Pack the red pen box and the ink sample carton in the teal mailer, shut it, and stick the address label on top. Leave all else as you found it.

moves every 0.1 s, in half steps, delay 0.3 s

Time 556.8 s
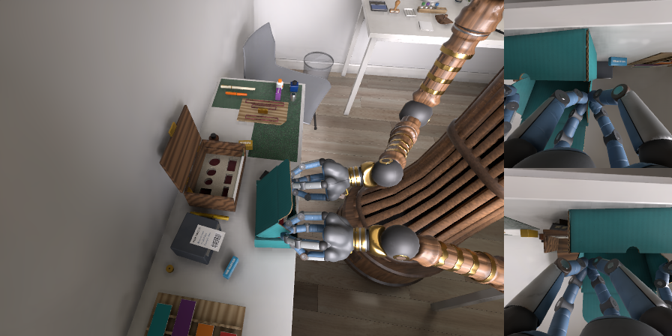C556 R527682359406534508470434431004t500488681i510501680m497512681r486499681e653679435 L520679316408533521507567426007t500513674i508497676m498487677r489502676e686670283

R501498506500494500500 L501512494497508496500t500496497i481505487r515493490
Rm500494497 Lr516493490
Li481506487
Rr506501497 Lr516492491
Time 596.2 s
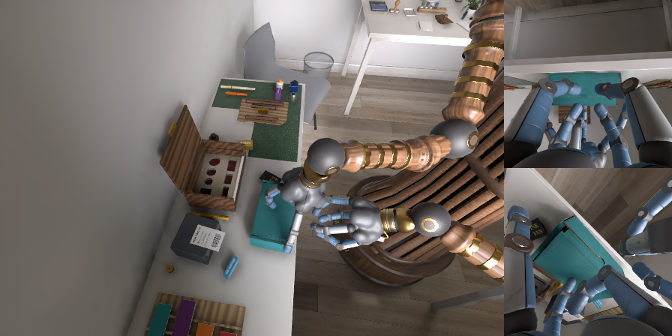C556 R526685339483598505483502402195t500366668i474500613m500632666r446501681e634637368 L547687327420556521520559422038t500530677i529500676m500473676r472500676e684644248

R507512503t500498499r512501496 L491482445500502502500
Rr510507498 L481484447501502504500i502500501
R505502503t500499500r506510499 L469486451501504506500m500499500
R502484502t500502501r500510502 L459486459504508511500
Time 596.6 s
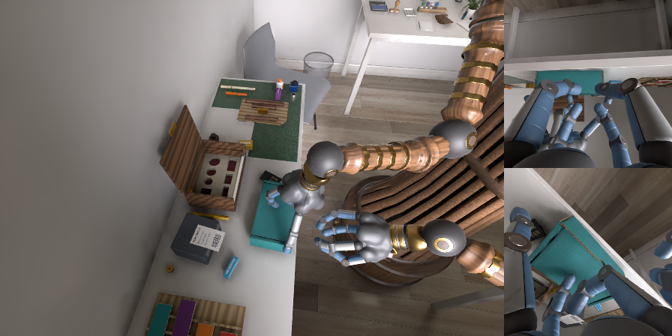C556 R525688339483598505483502402195t500368669i474500613m500632666r455494678e635639369 L547684314420556522520559421044t500532679i531500678m500469679r468500679e688634240

R501462504r493510503 L452488465505510513500
R502442510t500506503r492501502e491476486 L449490470505510513500
R504440528497508496500t500507504r495496501e491474486 L445488472505510513500
R503450556496520491500t500507504r498494500e482478490 L446490474503510514500
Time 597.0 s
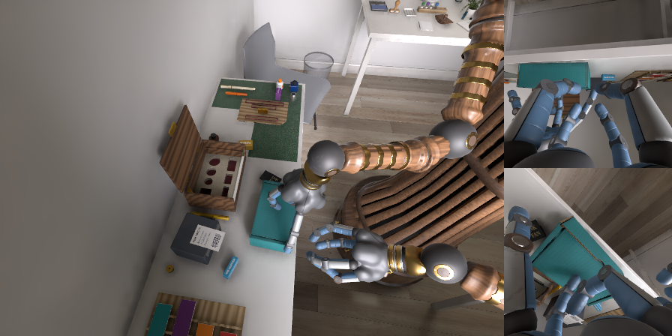C556 R526686339484599505483502402195t500368669i474500613m500632666r459504678e635639369 L539682303418551527513562422046t500532679i532500679m500468679r467500679e686625235

R502462577493528487500r499496500e476480493 L447492478503510514500
R501468584493530487500t500503502e481462479 L443494481505510513500
R503474573496526489500t500502501e487446468 L444496485504512509500
R505482552496518491500e490448469 L449500492501514504500
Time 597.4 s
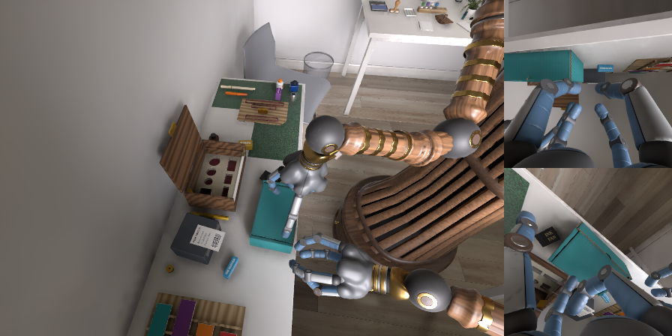C556 R526674348488599504473500404195t500376673i474500613m500632666r453501679e633635366 L527679297416541535500565424046t500532679i532500679m500467679r467500679e677618232

R505490532499510494500e492464479 L451502498496516499500
L450504504494516493500
R503498504 L447504509494518491500
L448504513492518491500
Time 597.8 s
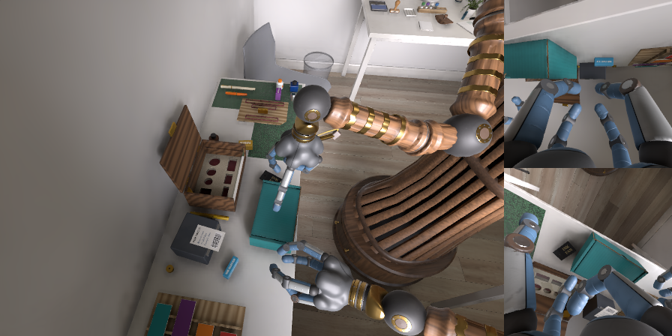C556 R527670361496600500457498410195t500378675i474500613m500632666r453500679e631626361 L514679294418536545489566426046t500532679i532500679m500467679r467500679e663611230

L448506513492518491500
L449506512494518491500
L450506514494518493500
L450508516493518493500
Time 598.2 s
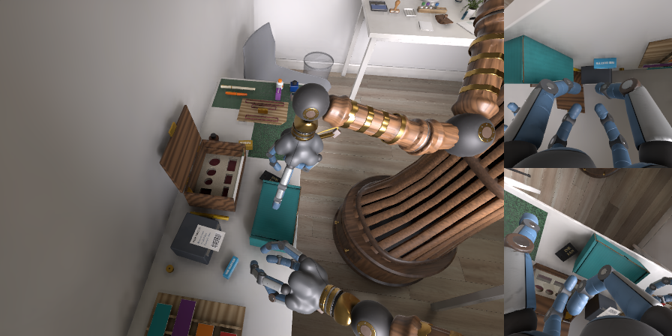C556 R527670362497600501456499410195t500378675i474500613m500632666r453500679e631624360 L502681297427543554482563425046t500532679i532500679m500467679r467500679e639593232

L455508518494514493500
L461508518
L467510519498502498500
L470510521
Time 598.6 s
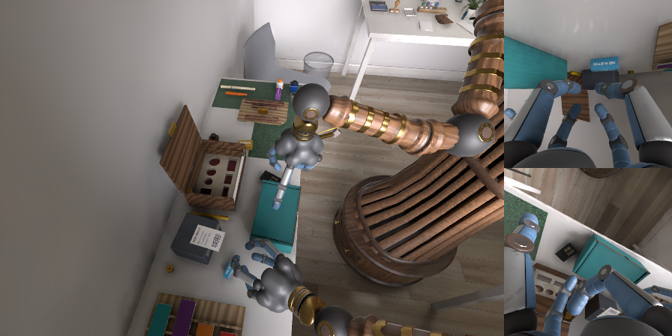C556 R527670362497600501456499410195t500378675i474500613m500632666r453500679e631624360 L491683300438549561475562425046t500532679i532500679m500467679r467500679e617583243

L473510520
L481508516
L490502510
L496498503
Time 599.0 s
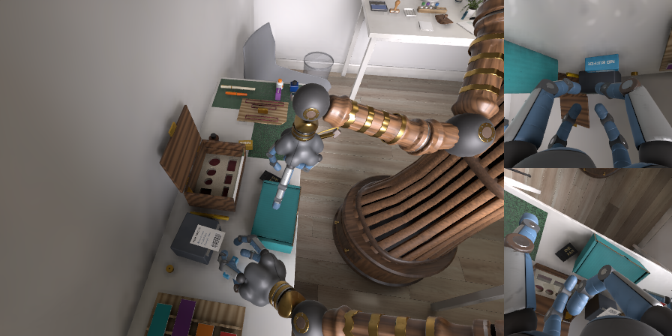C556 R527670362497600501456499410195t500378675i474500613m500632666r453500679e631624360 L483686304440550563474562426046t500532679i532500679m500467679r467500679e607584251

hold
hold
L503498504
Rt500518504i535500549m500471513r503500500 L496498509t500495500i495500500m500505500r505500500
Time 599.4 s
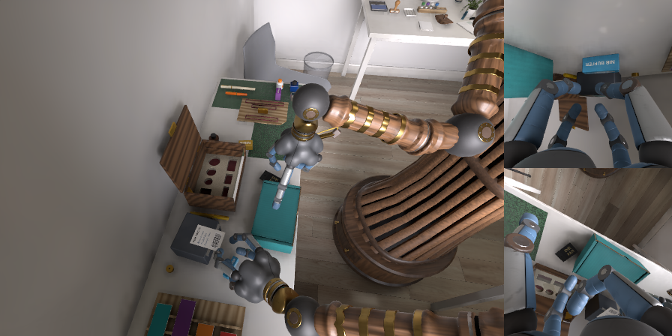C556 R527670362497600501456499410195t500378675i474500613m500632666r453500679e631624360 L480687305440550562474561425046t500532679i532500679m500467679r467500679e604586254

Rt500524504i570500566m500466513 L485498517
Rt500523502m500470509 L475500526t500495500i494500500m500506500r506500500
Rt500517501m500482503 L469500529t500495500i494500500m500506500r506500500e476526533
Rt500516500m500487501 L471500528t500495500i494500500m500506500r506500500e478526533
Rt500516500i505500501m500488500 L478498523t500495500i494500500m500506500r506500500e478514531
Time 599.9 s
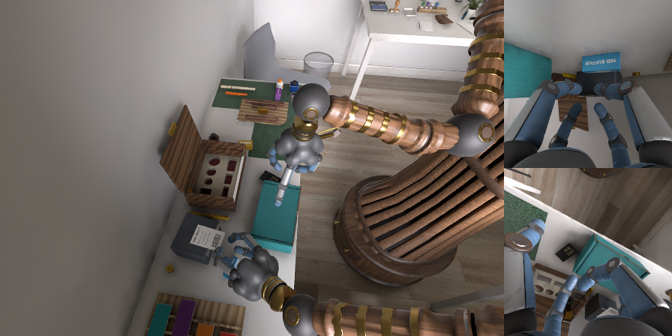C556 R527670362497600501456499410195t500395679i502500657m500610676r455500679e631624360 L479687306440550562474561426039t500529679i529500679m500471679r470500679e603586255

Rt500517500m500489500 L488496519t500495500i494500500m500506500r506500500
Rt500515500m500489500 L496496509t500495500i494500500m500506500r506500500
Rt500512500m500488500 Lt500495500i494500499m500506499r506500499
Rt500512500m500488500 L502498502t500495500i494500499m500507499r507500499
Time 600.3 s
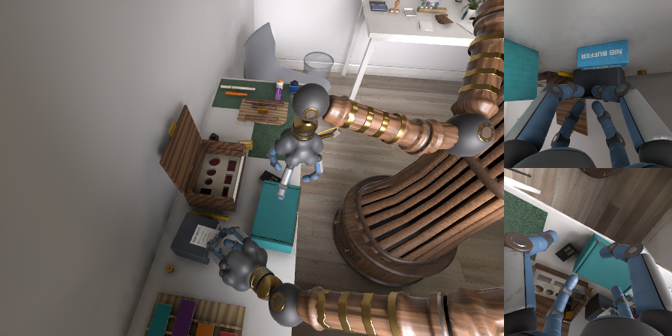C556 R527670362497600501456499410151t500418679i544500679m500589679r456500679e631624360 L472688312440550562474561426026t500523679i522500679m500477679r477500679e598589261

Rt500512500m500488500 Lt500495500i494500500m500506500r506500500
Rt500512500m500488500 Lt500495500i497500500m500501500r501500500
R501498504t500512500m500488500 Lt500498499i497500498m501504498r504500498
Rt500512500m500488500 Lt500490493i484500490m501517489r517500489
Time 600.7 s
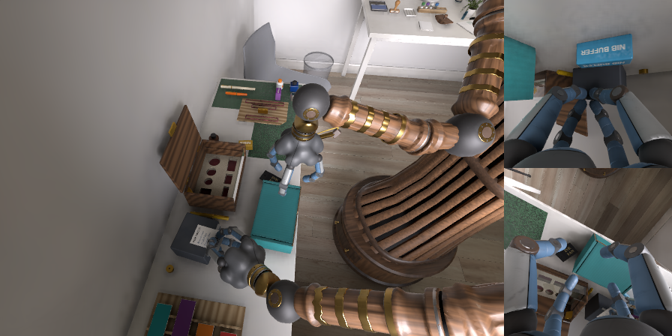C556 R527670362497600501456499410119t500435679i544500679m500574679r456500679e631624360 L471687313440550562474561425013t500516679i516500679m500484679r483500679e598589262

Rt500506500m500488500 Lt500482487i473500481m501530480r530501480
R502498502500502500500t500506500i498500500m500488500r502500500 Lt500479485i470500477m502534475r532501476
R498500502500506500500t500509500i493500500m500487500r507500500e493488495 Lt500484490i476500483m503529481r526501482
R495500505500510500500t500513500i488500500m500487500r513500500e492478491 L504504499t500487492i480501486m503525484r523501485
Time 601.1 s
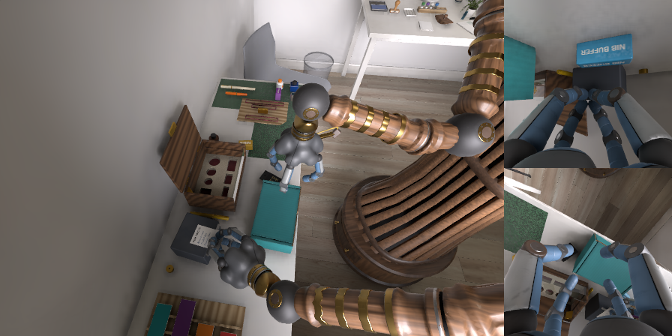C556 R527669362497600501456499410089t500451679i544500679m500560679r456500679e631624360 L471687313440550562474562426008t500513678i512500678m498485679r486499679e598589262

R491498508500518500500t500513500i488500500m500487500r513500500e489468486 L502496502t500488493i482501488m503523485r520501487
R490498510500524500500t500513500i488500500m500487500r513500500e487472488 L500486502t500490493i484501489m503521486r519501488
R490498512500524500500t500513500i487500500m500487500r513500500e483480495 L498476502t500490494i485501490m503520487r518500489
R490498512498524500500t500513500i487500500m500487500r513500500 L498468502i485501491m502519489r516500490
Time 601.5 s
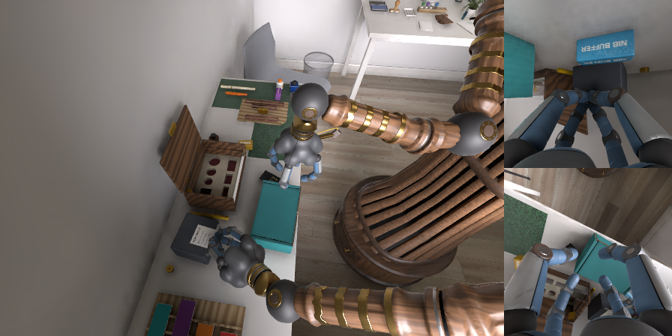C556 R527670362497600501453499411067t500460679i540500679m500547679r460500679e631622359 L471687313440549563474562426004t500510676i509499676m497487678r489499677e598589262

R490496512498526500500t500506499i489500499m500486499r507500499 L501464504t500495497i491501495m501512493r510500494
R490498512500526500500t500505499m500486499r507500499 L502460502
R488500513500526500500t500503499i496500498m500497498r505500498 L510456500t500495497i491501495r510500494
R488500511498526500500t500507497i493500495m500495495r510500495 L523458501i492501495m501511493
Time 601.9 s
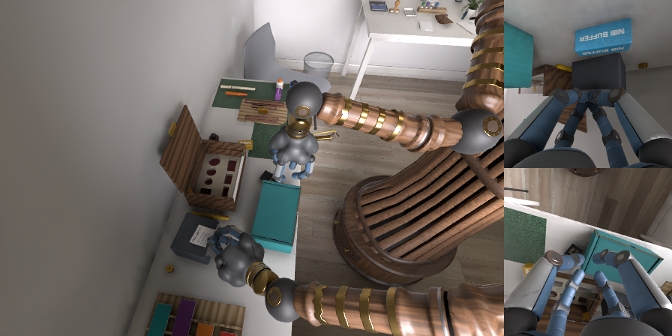C556 R524670364497600501437499422031t500479680i523500680m500529680r478500680e629617357 L470683313440550562474562425003t500510676i509499676m499488678r490500677e598585261

R490498510498526500500t500499500i501500500m500499500r501500500 L551470500502498502500
R490498510500524500500t500502499i496500499m500493499r504500498 L579484498503496504500
R490498510500524500500t500505497i491500496m500488496r509500495 L593488495503498504500i490501494m501513492r511500493
R490498512498526500500t500510494i485500491m500484491r514500491 L597490496503498504500i491500495m501512493r510500494
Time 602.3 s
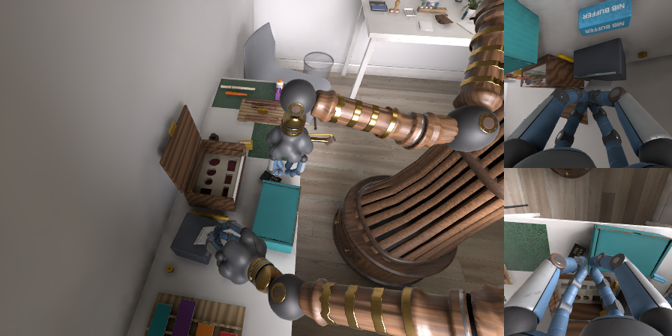C556 R521670367498600501422499437014t500486678i515500677m500519677r486500677e626615357 L473674313440550562474561425003t500511677i510499676m499488678r489500677e600577257

R488498513498526500500t500497502i504500503m500503503r495500503e480484502 L598492498503498504500t500493496i489500494m501514492r512500493
R488498513500524500500t500497502i504500502m500503502r496500502e482484502 L598494500505498503500t500492496i487501493m501515491r514500492
R492498510500518500500t500499501i502500501m500501500r499500501e484490503 L593496514505498503500t500492495i487501492m501516490r515500491
R495500507500514500500t500499501i503500502m500501501r497500502e488494502 L588498529505498503500
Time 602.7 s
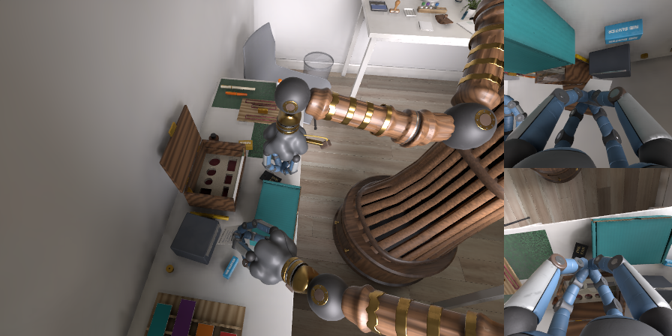C556 R518670368498600500411499454004t500488676i510500675m500512676r490500675e623613357 L491671312437548561475562425003t500511677i510499676m499488678r489500677e617577241

L569500549
L550504565t500493496i489501494m501513492r512500493
L537508578t500495497i491501495m501512493r510500494
L527508580i492501496m501511494r509500495
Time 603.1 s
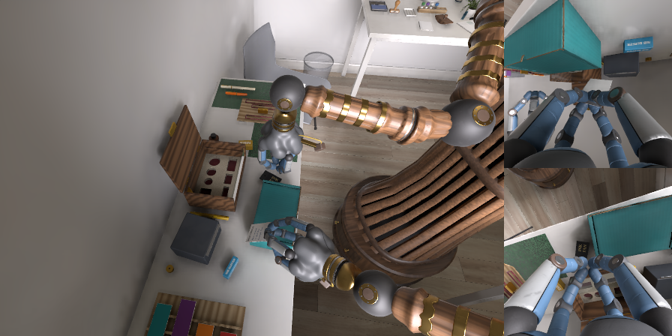C556 R516670370499600501405499468009t500486678i514500677m500514677r487500678e620611357 L512670314434545560476563426003t500511677i509499676m499488678r489500677e637583231

L520506567
L516504548500500500500i492500495
L512502526t500495497
hold
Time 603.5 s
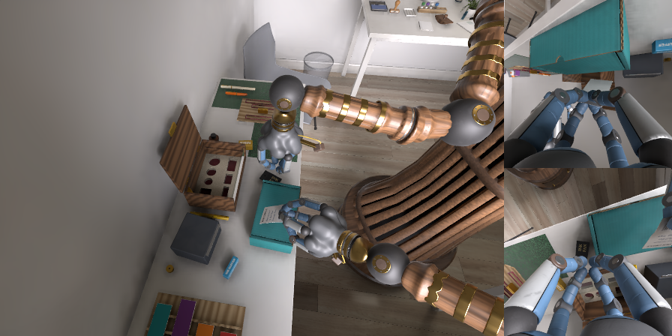C556 R516670370499600501405499468012t500484679i516500679m500516679r484500679e620611357 L520672330434544560476564427004t500511677i510500677m499488678r489500677e641593231

hold
hold
hold
hold
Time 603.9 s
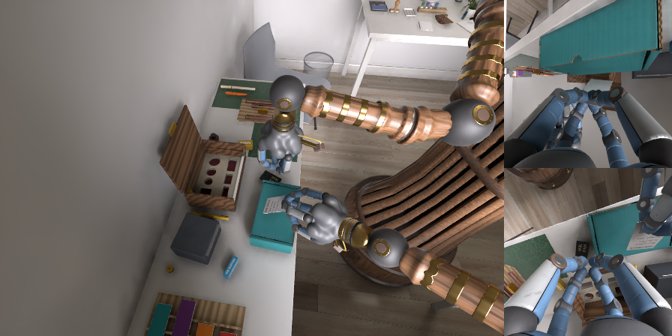C556 R516670370499600501405499468012t500484679i516500679m500516679r484500679e620611357 L523673336434544560476564427004t500511677i510500676m499488678r489500677e641598232

hold
L500500502
hold
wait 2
R495504487 L502508502t500497499i495500498m501506497r505500497
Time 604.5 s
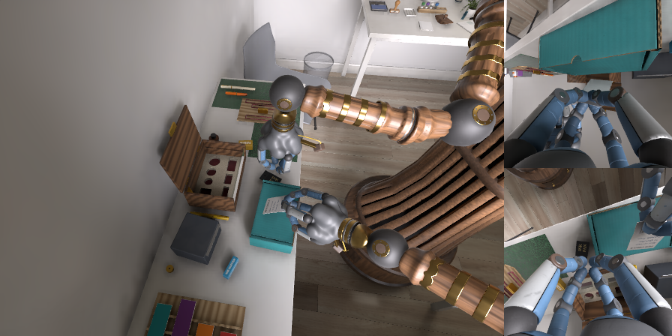C556 R516670370499600501405499468012t500484679i516500679m500516679r484500679e620611357 L522673336434544560476564427004t500511677i510500676m499488678r489500677e641598232

R487508466 L504520501t500499500i499500500m500501500r501500500
R480514445 L504528501t500501500i501500500m500499500r499500500
R475518430 L502528502t500502500i502500500m500499500r499500500
R474520424 L502526502t500503499i503500499m500498499r498500499
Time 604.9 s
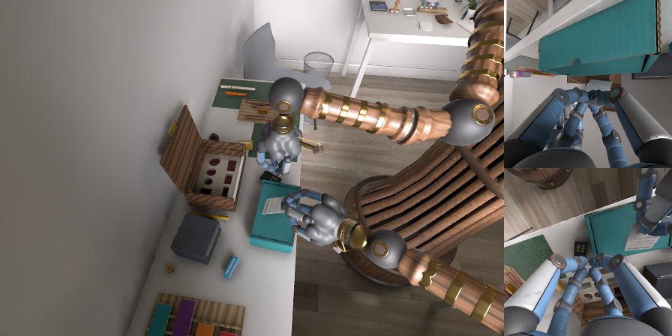C556 R515671368499600501405499468012t500484679i516500679m500516679r484500679e620611357 L523675336434544560476564427004t500511677i510500677m499488678r489500678e641598232

R474520424e466478511 L504524501t500503500i503499500m500498499r497500500
R480522435e468480511 L504512501t500508501i508499501m500494500r493500500
R489526447 Lt500510502i509499502m501494500r493500501
R499530464 Lt500511503i509498503m501495501r494500501
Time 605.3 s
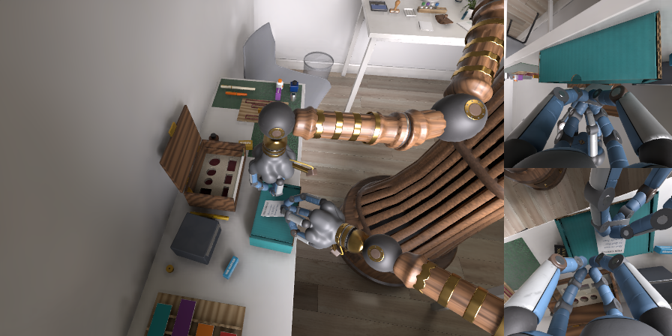C556 R509675352499600502405500468012t500484679i516500679m500516679r484500679e615608359 L523681336434544561476564427008t500513676i511501676m499485678r487500677e642604234

R506532480 L500498502t500511504i509497504m501497501
R507530493 Lt500511505i511495505
R505524497 Lt500511504i512494505
R502520502 Lt500510504i511493505
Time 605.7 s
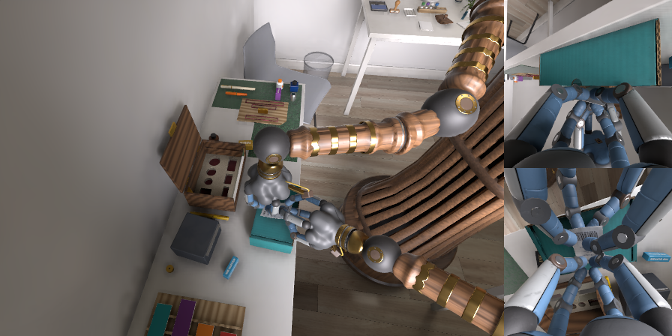C556 R507682341499600502405500468012t500485679i516500679m500516679r484500679e610606361 L523682336434544560476564427019t500518676i514504675m499480678r480500678e642605234

R503522504
R503524504 Lt500497499i496501499m500504499r503500499
Rm501501501 Lt500492496i489502495m500508496r507500496
Rt500499501m501502501 Lt500489495i485502493m500512494r511500495
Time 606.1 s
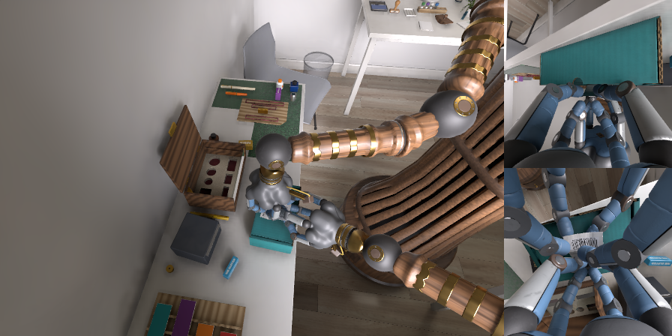C556 R507685340498600501405498468010t500485679i515500679m499515678r485500678e611608362 L523682336434545560476563426029t500528680i524498680m500479679r479500678e642604234

Rt500498501r498500501 Lt500497500i501501500m500496501r497500502
Li507501503
Li508501503m500491504
Ri502500501m501503502r497500502 Lt500499500i507500503
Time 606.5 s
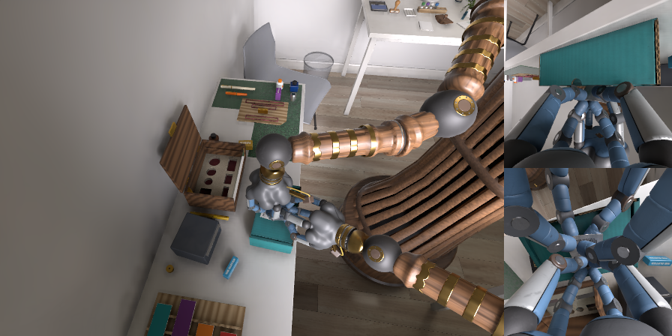C556 R507685340498600501405498468010t500485678i515500678m499515678r485500678e610609362 L523682336434545560476563426016t500523678i515499676m500487675r486500675e641604234

Li507499503m500499501
Rt500498501 L503500504i507499503
R503524504m502504502 L504500501i508499504
Rt500497502i502501502m502504503 L504500501i507500503
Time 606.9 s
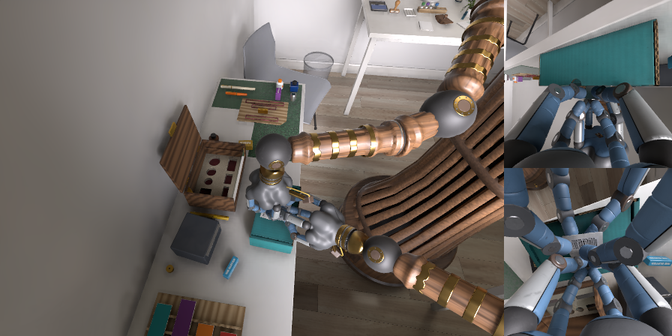C556 R507685340498600501405498468010t500485678i515500678m499514678r485500678e610609362 L523682335434545560476563427025t500522679i519501677m500478679r479500679e642605234

Ri503501502r496501503 L506500499t500498499
Rm502505503 L511500494
L516498487t500496498i504502501
R503526505m502506503 L520498479i503502501
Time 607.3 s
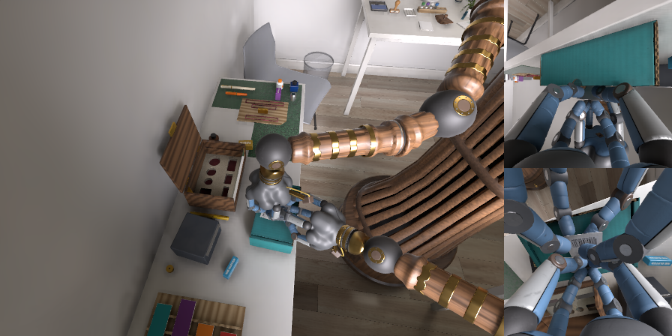C556 R507685340498600501405498468010t500485678i515499678m499514678r485500678e610608362 L524682335434544560476564427026t500523680i523499680m500478679r479500679e642604234

R503526505i503502502r495502503 L527498474t500493496i502502501
Rm501507503r494502503 L533496464t500492496i502503501
Rt500496502r493502503 L533492463t500499499i498501499
Rm500507503 L517490454t500502501i497500499
